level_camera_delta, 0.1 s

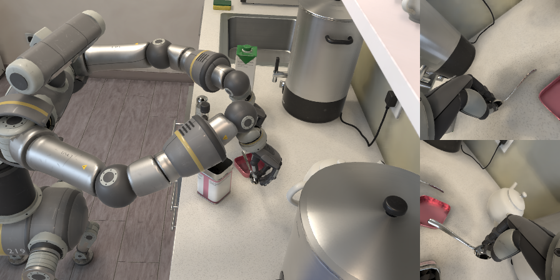R 154 720 729, -15 99 -7, 98 16 7, 0, tips 12 30 104, 18 38 104, 3 39 103, -11 38 102, -24 40 92. L 158 792 997, -17 98 -6, -87 -17 -46, 0, tips 13 -33 104, 17 -43 105, 3 -43 105, -9 -37 101, -23 -39 92. Camera 824, 2 64 77, 100 -4 0

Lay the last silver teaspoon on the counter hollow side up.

R489508453501511496500t504526488i497482489m502490494r500500500l500500500 L500503505500500500500t503475487i498521488m501513491r501503498l500500500
